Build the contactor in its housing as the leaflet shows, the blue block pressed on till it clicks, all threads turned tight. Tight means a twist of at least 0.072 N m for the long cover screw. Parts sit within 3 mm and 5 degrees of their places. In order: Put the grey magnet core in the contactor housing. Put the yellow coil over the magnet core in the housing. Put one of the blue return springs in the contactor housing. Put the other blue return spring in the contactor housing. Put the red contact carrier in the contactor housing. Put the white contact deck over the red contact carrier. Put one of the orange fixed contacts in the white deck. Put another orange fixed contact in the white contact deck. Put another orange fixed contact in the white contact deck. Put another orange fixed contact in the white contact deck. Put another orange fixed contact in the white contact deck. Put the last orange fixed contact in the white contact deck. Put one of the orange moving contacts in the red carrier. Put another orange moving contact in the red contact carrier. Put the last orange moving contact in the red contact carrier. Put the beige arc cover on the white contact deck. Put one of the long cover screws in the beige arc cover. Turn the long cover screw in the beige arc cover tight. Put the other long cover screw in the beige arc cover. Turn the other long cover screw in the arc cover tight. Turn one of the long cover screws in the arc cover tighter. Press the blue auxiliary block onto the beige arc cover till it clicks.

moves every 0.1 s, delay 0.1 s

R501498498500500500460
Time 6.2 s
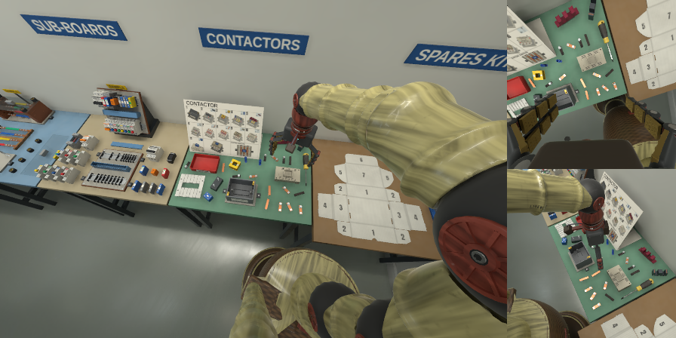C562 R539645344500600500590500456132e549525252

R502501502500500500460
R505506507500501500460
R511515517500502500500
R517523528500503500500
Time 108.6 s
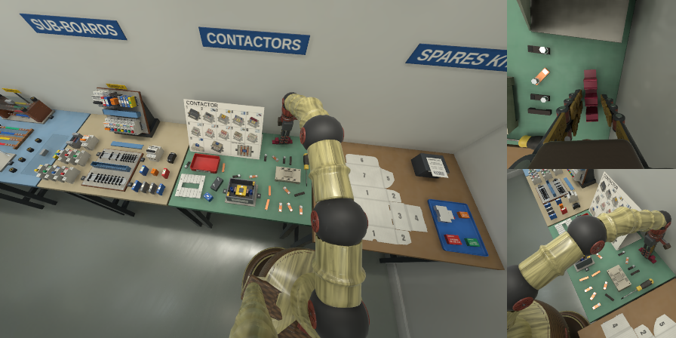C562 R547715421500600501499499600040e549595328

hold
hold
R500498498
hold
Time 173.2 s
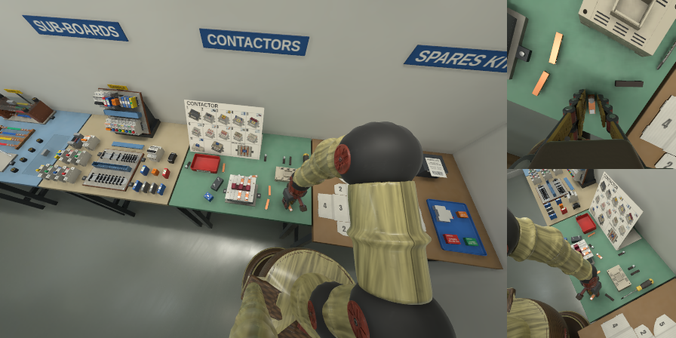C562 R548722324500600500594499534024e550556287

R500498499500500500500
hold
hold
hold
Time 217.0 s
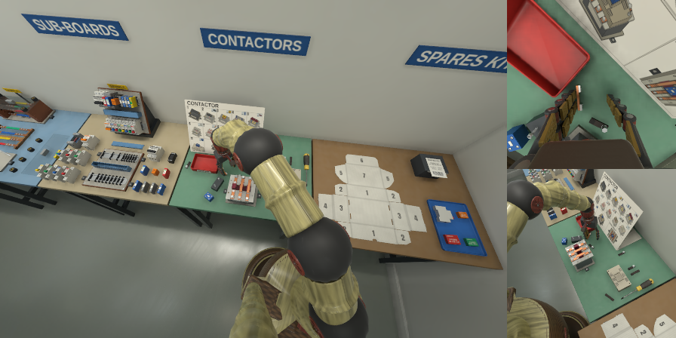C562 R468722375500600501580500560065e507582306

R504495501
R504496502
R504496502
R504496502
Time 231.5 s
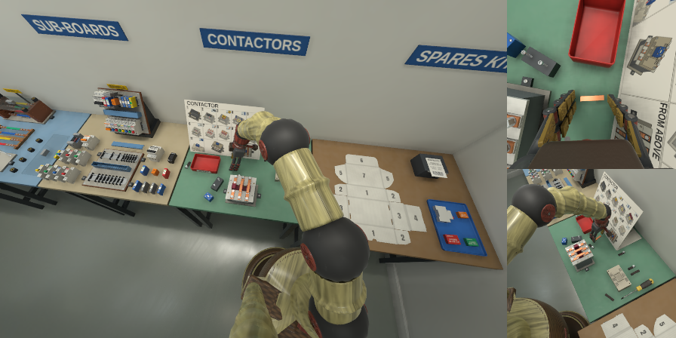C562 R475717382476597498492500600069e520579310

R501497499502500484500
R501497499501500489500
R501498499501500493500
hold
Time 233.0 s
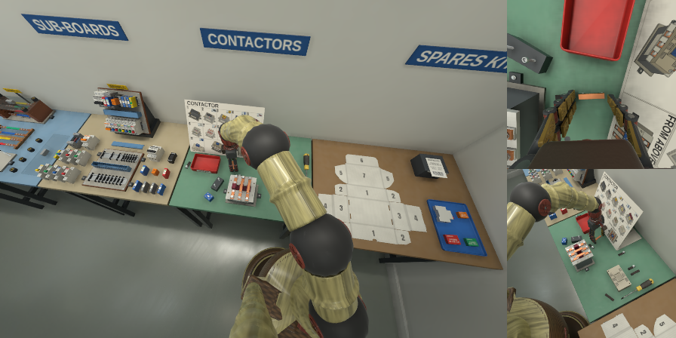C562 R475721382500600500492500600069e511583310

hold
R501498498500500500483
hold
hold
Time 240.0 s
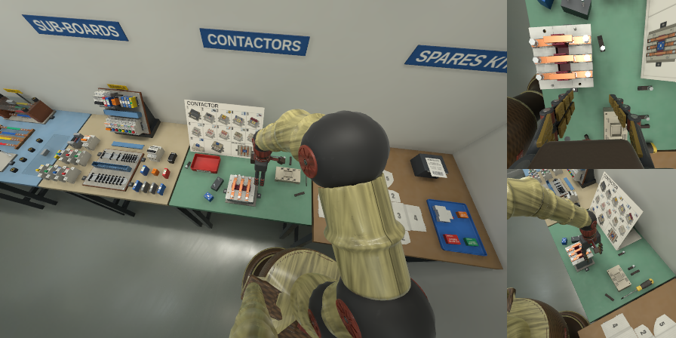C562 R511696351499600500515500599075e535549285

R555512518
R555512518
R553512517
R545512514
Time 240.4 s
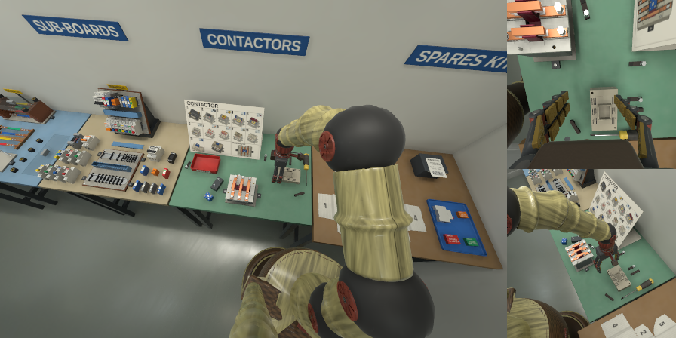C562 R536702360499600500515500599095e545553292

R534513511
R520512506
R508511501
R501506500
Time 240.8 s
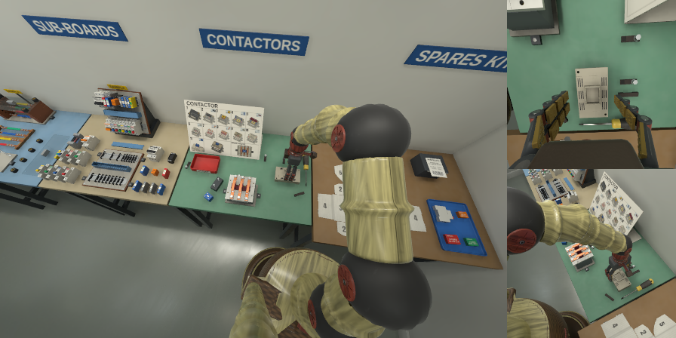C562 R550708364499600500515500599095e551557297

hold
hold
hold
hold
hold
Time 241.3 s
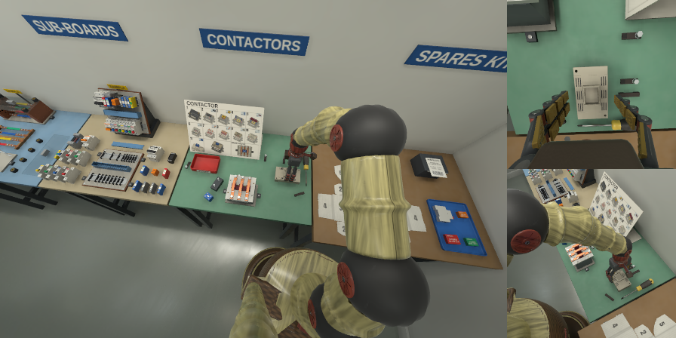C562 R550710365500600500515500599095e551559298

hold
R501504499
R501511499
R501518498
R500519499
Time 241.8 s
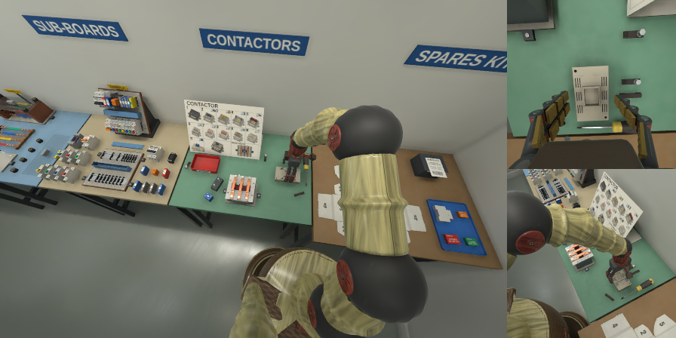C562 R551713365500600500515500599095e551560300

R500516499
R500510499
R501504499
hold
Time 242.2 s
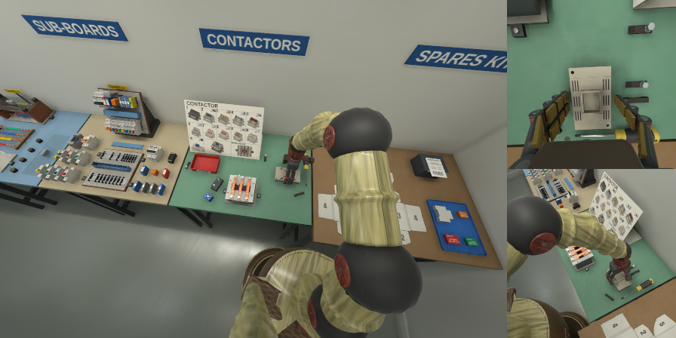C562 R550719364500600500515500599095e551564303

hold
R500498499500500500481
hold
hold
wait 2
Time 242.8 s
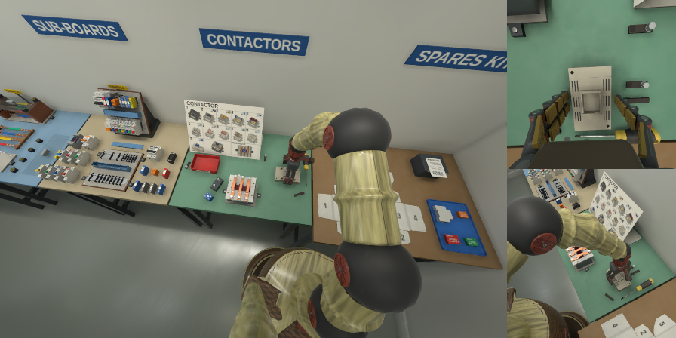C562 R550720365500600500515500599095e551565303

hold
hold
hold
hold
hold
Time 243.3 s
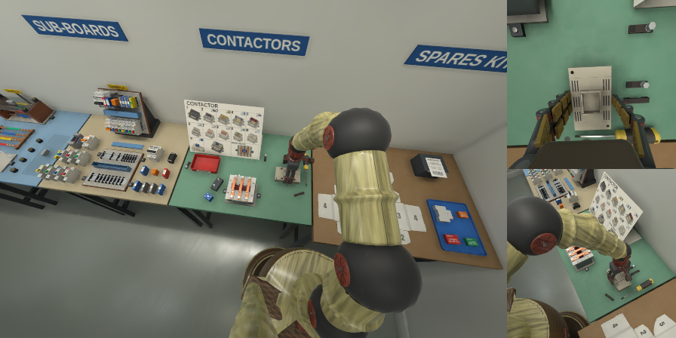C562 R550720365500600500515500599080e551565303

R500497498
R499491498500500500495
R496482497
R484472493
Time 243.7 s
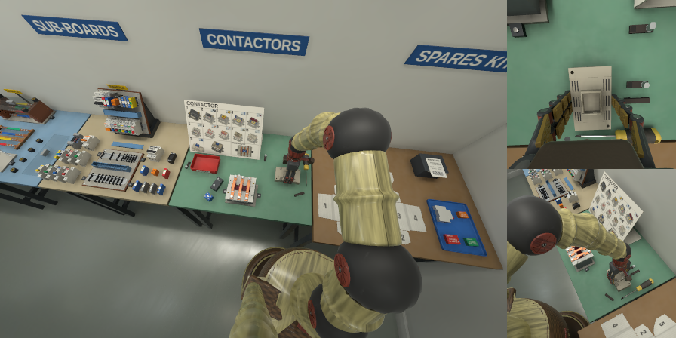C562 R550719364500600500515500599080e551564303

R471465487
R461462482
R458462482
R457464482
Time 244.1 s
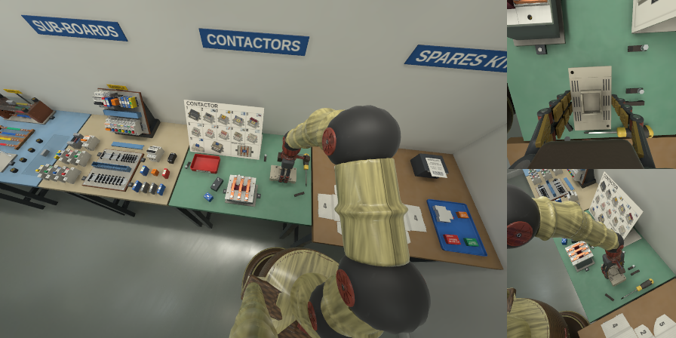C562 R540707360501600501515499599080e546556294

R456466481
R454470480
R451476479
R449483478500499501500
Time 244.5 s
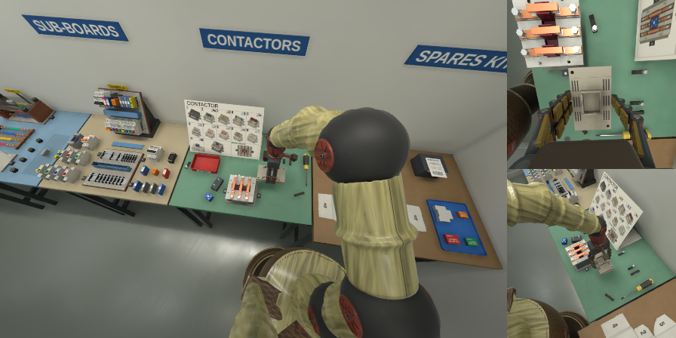C562 R523694353501600501515499599080e539547284

R448489478
R448493478
R449496478
R456500481
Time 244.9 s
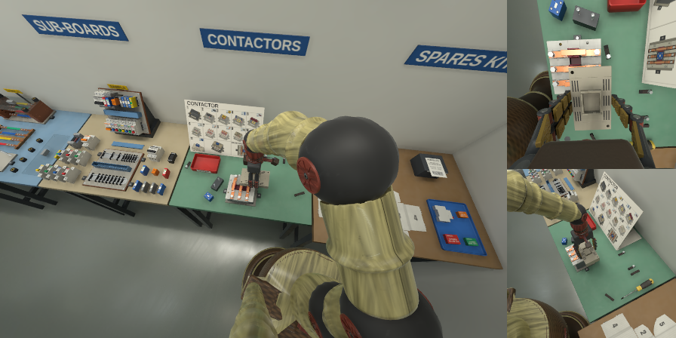C562 R502690345500600501515499599080e530544278

R466504485
R481507491
R493508496
R500505498
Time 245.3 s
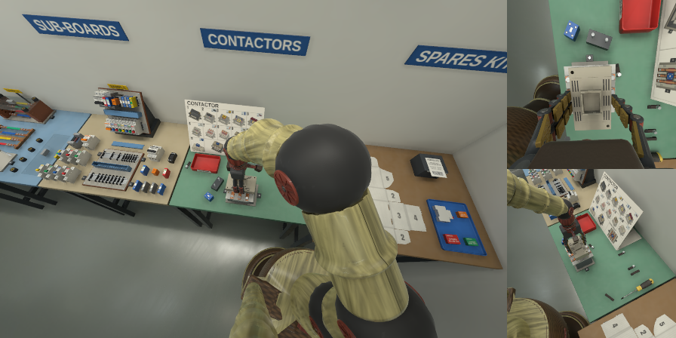C562 R488691340500600501515499599080e524546277

hold
hold
hold
hold
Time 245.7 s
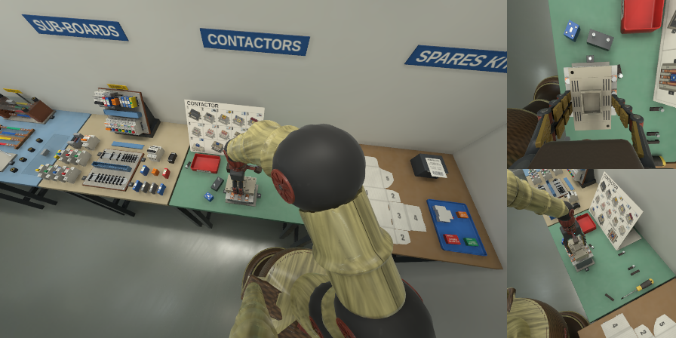C562 R488693339499600501515499599080e523547277

R500498499
hold
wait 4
R501499499
R501501499500501500500
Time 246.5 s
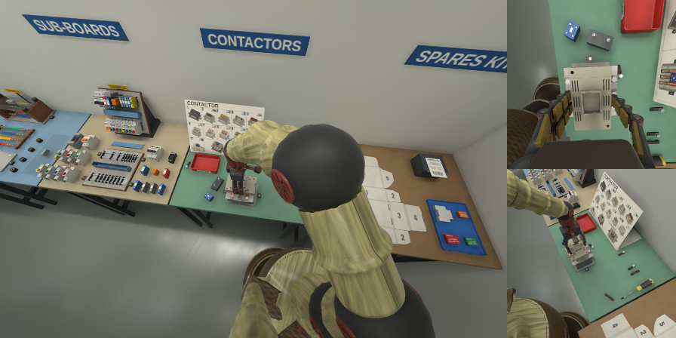C562 R488693339500600501515499599080e523547277

R501503499
R501504499
R501507499
R500509498
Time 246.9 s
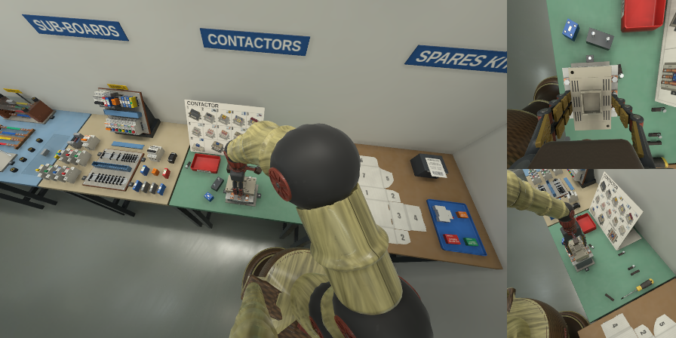C562 R488696339500600500515500599080e523548278

R500508498
R500503499
R501500499
hold
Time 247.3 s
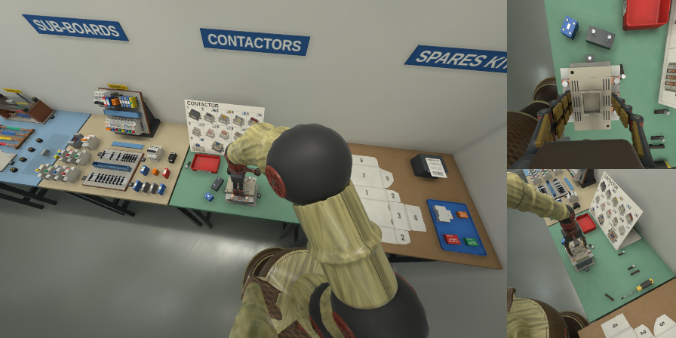C562 R488699339500600500515500599080e522549280

hold
hold
hold
R500500498500500500512
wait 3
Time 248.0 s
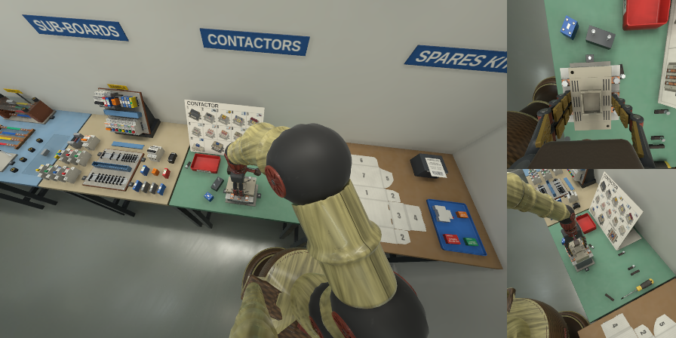C562 R488699340500600500516500599081e522550280

hold
R501498499
hold
hold
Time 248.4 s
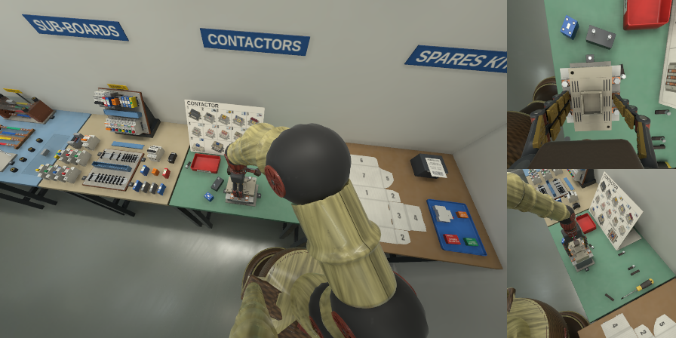C562 R488699339500600500516500599092e522550280

hold
R500491499
R499483499500498500500
R493475500500492500500
R485475501500485500460
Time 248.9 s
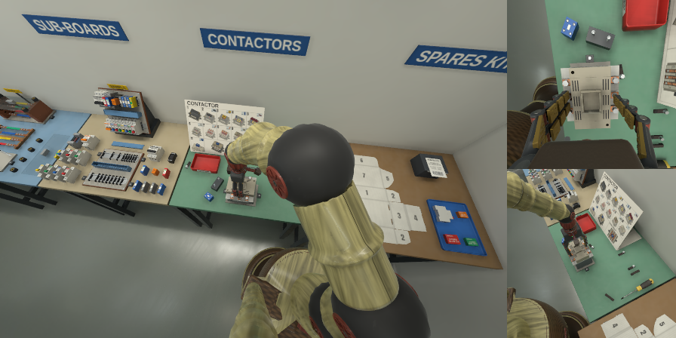C562 R488697339500600500515500599092e522548279

R474482504500475500460
R467493505500468500460
R462500506500463500500
R462503506500463501500
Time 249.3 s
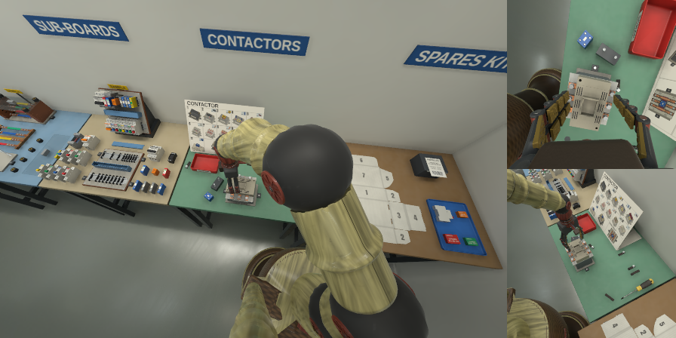C562 R478690341500600500483500599092e519548278

R462504506501462501460
R463504505501463501460
R464505505501464501460
R467508504500467501460
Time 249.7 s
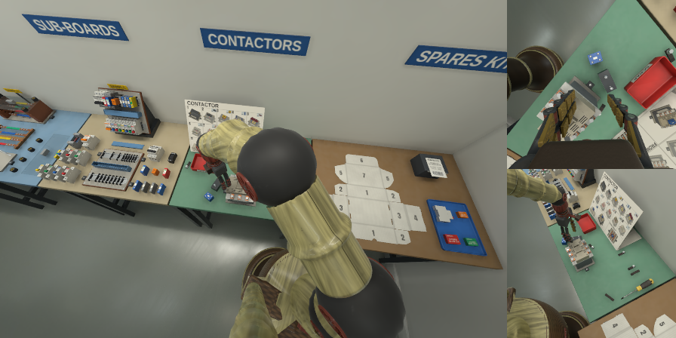C562 R463692344500600500436500577064e511553281

R474514503500474501465
R481519502500482501500
R491524501501490501500
R497524500501495501500
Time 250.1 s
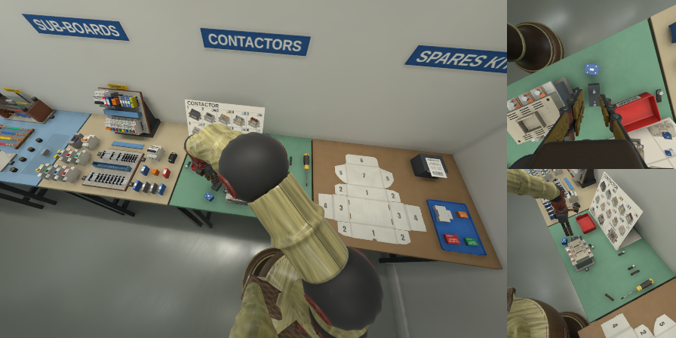C562 R452698346500600500412500548028e504560285

R500519498
R500511498
R500505498
R501501499
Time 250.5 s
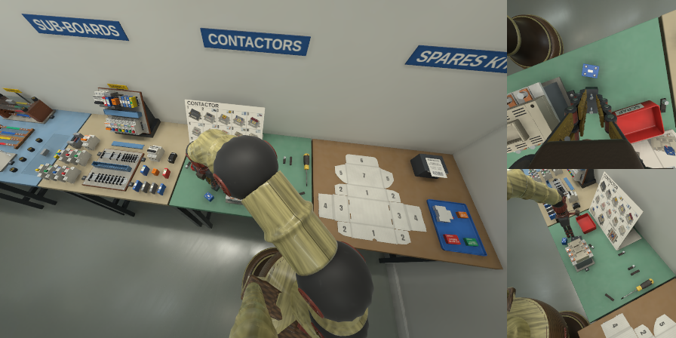C562 R451706346500600500410499544020e501564287

hold
hold
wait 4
R500504498
R500510498
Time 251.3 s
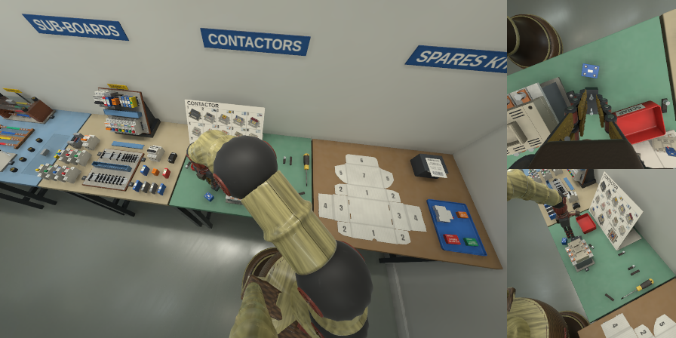C562 R451707346499600501410499544020e501565287

R501514498
R501511499500500500487
R501505499
hold
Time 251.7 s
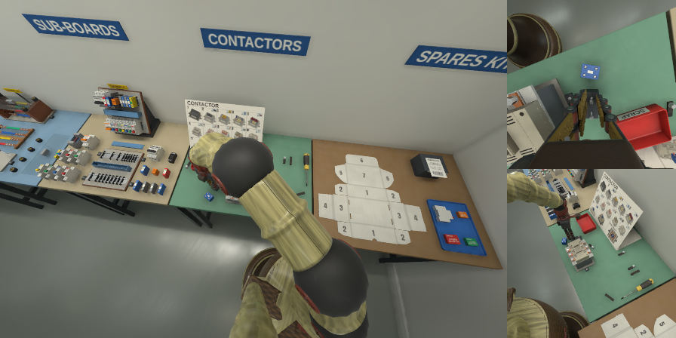C562 R451712346500600500410500544020e500568289

hold
hold
hold
R500499499
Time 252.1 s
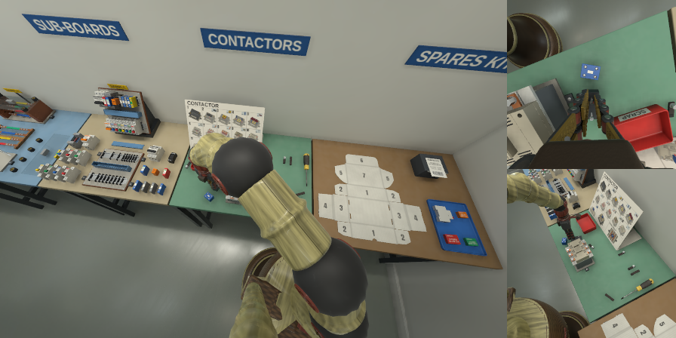C562 R451713346499600500410499544012e499568289

hold
R501498499
R501495499
R500489499
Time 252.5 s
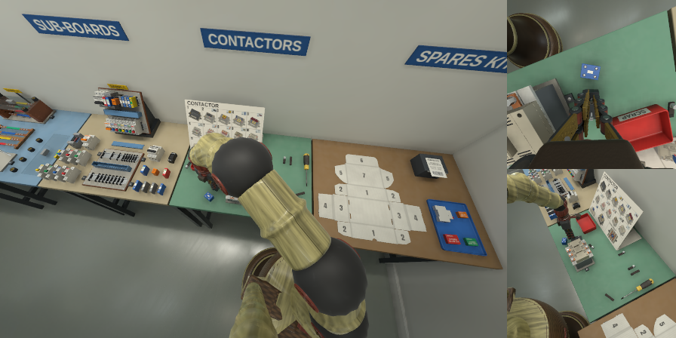C562 R451713346500600500410499544009e499568289

R500481499
R501474498500499500500
R508469494500494500500
R515465489500487500500
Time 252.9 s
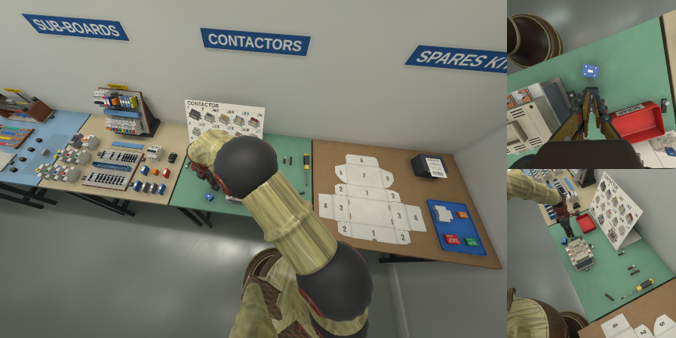C562 R451707346499600500410499544009e501565287

R524462483500478500500
R530460479500471499500
R534460478500467499500
R533463478500467499500
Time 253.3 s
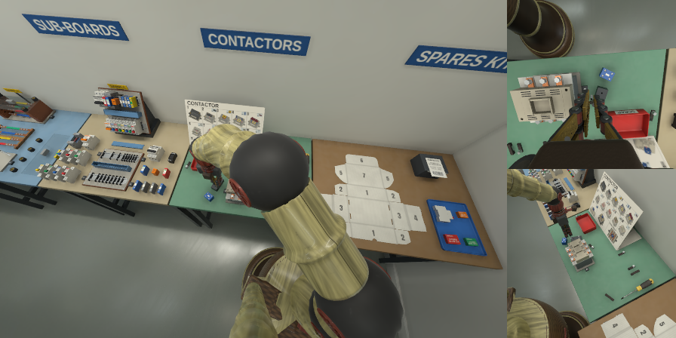C562 R459693340499600501402499518009e510553279

R530474480499471500500
R525486483499476499500
R515499489499485499500
R506505495
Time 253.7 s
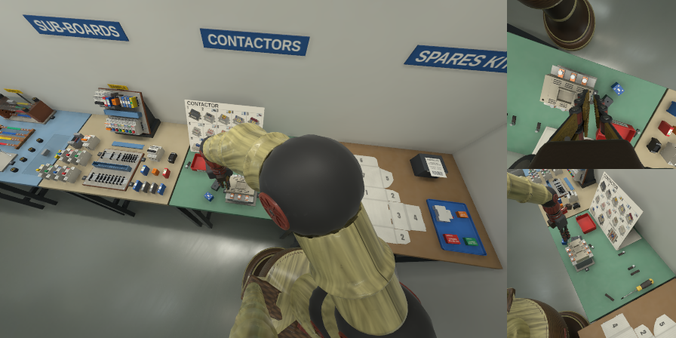C562 R472682333499600501403500475009e519543271

R501506498
hold
hold
hold
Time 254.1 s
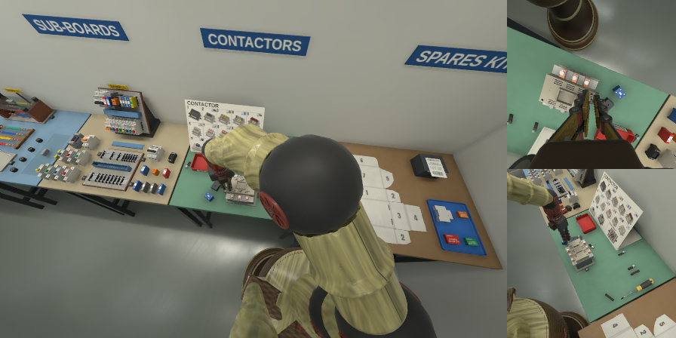C562 R473684332500600500404500473009e519543270

hold
hold
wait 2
R500499498
R500501498
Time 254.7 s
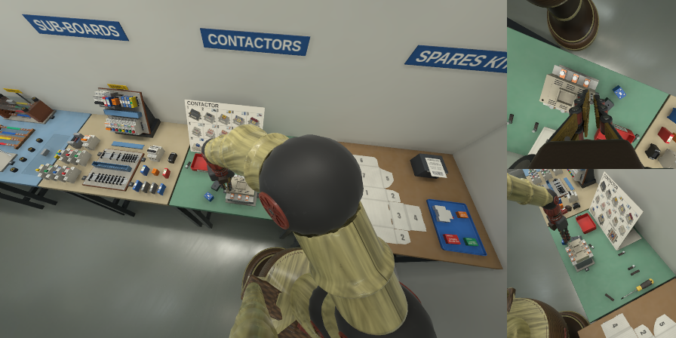C562 R473684332500600500404500473009e519543270

R500502498
R500503498
R500503499
R501504499
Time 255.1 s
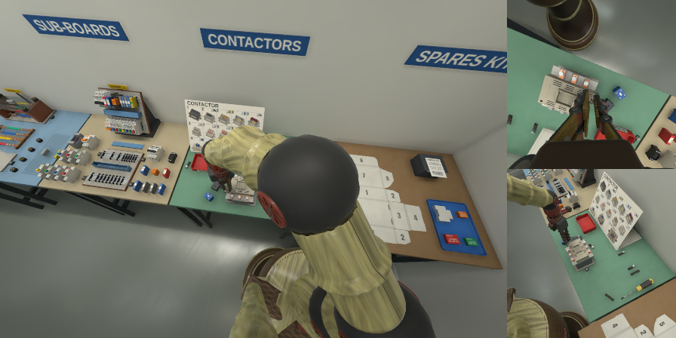C562 R472685332500600500404500473009e519544271

hold
hold
hold
R501503498501498500500
R501509498501496500500
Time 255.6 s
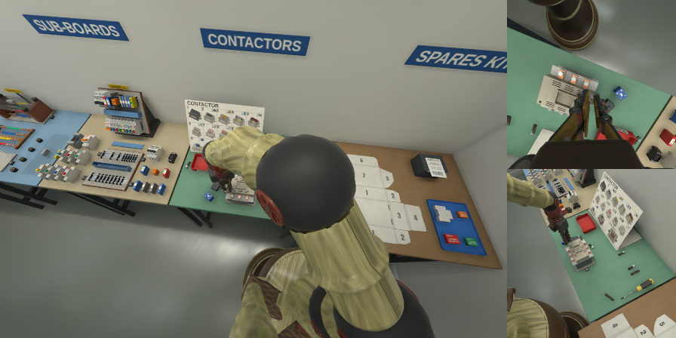C562 R472687332500600500404500473009e518544272

R501513498500494500500
R501512499500495500500
R501510499500497500500
R501508498
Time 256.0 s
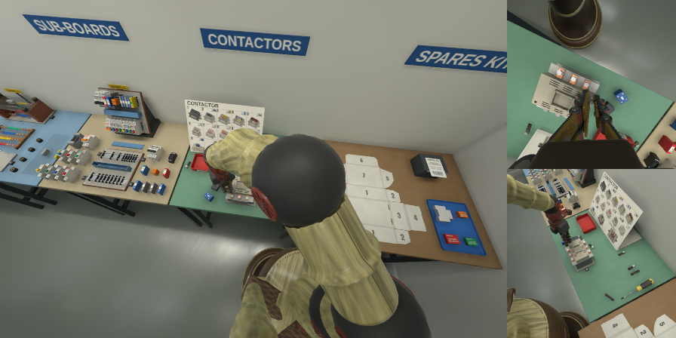C562 R473692332500600501406500467009e517547274

R500505498
R501503498
R501502499
R500501499500504500500
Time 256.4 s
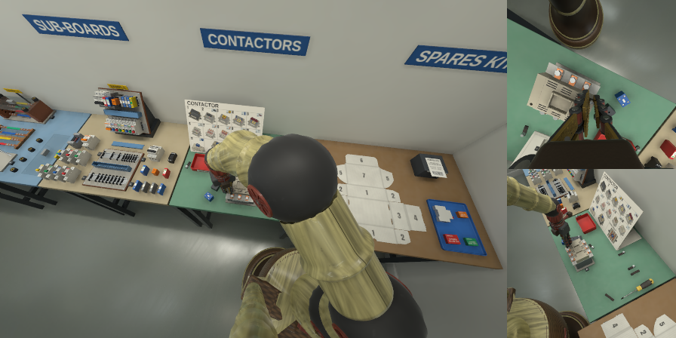C562 R473695332500600501406500466009e516548275

R499502499500524500500
R497502499500547500500
R497502499500560500500
R497502500500564500500
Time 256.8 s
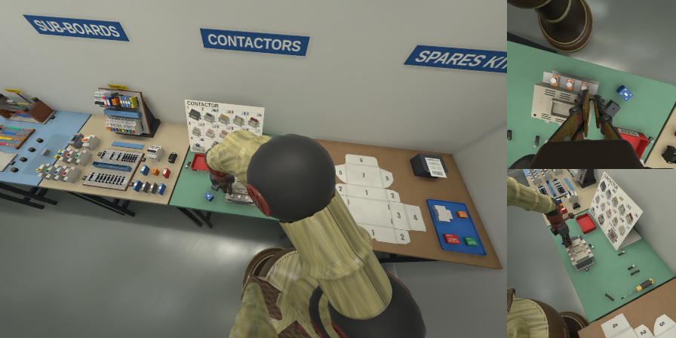C561 R472695332500600501400500495009e515549276

R497502501500564501500
R498501501501564501500
R498501502501564500500
R499501502500564500500
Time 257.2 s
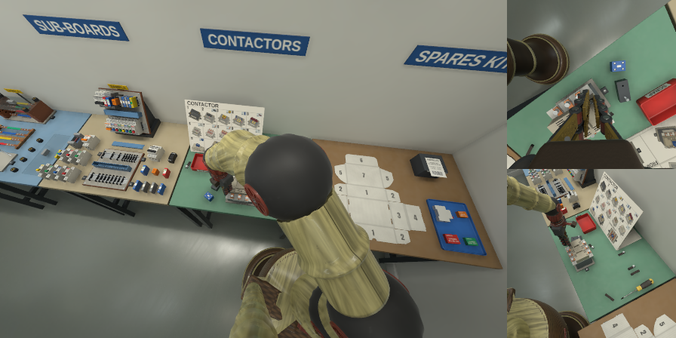C561 R471695333500600501432499573009e514549276

R500501503500564501500
R501501503500564501500
R502501503500565500500
R502501502500565500500
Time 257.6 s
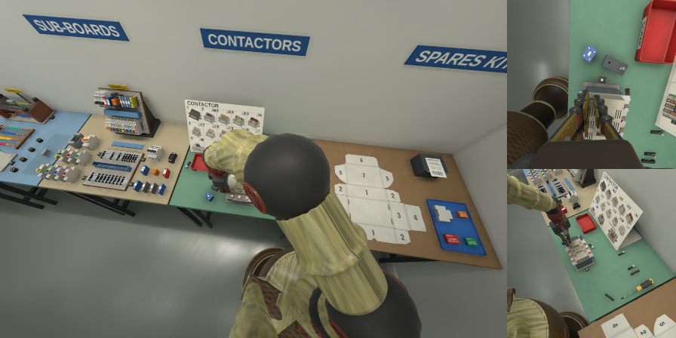C562 R470695334500600500513500599009e514549277

R503501502501564500500
R504501501501564500500
R504501500501564500500
R504501499500564500500
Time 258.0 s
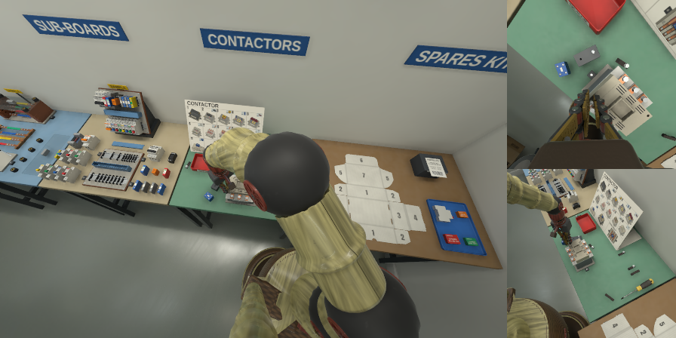C562 R471695335500600500585500553009e514550277

R504501499500564500500
R504501498501564500500
R504501497501564500500
R504501496501564500500
